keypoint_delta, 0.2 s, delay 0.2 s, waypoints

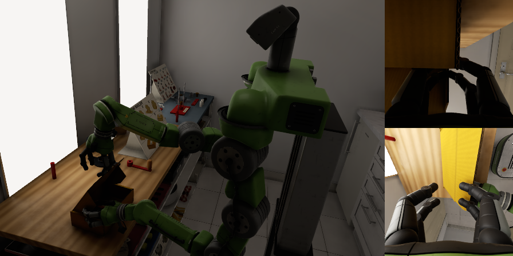R -312 599 926, -23 97 8, 92 24 -30, 40, tips 19 -28 147, 18 28 147, -18 28 146, -18 -28 147. L -329 763 865, -89 34 29, -31 0 -95, 3, tips 18 13 145, 18 -6 146, -18 -9 145, -18 3 145. Base. Camera 848, 3 40 92, 100 -8 0

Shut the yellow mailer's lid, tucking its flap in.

R519531496494498500502500497t500499500i500500500m500501500r500500499 L500500501501500504498500495t500473485i500537474m500537474r500462471 B500500500
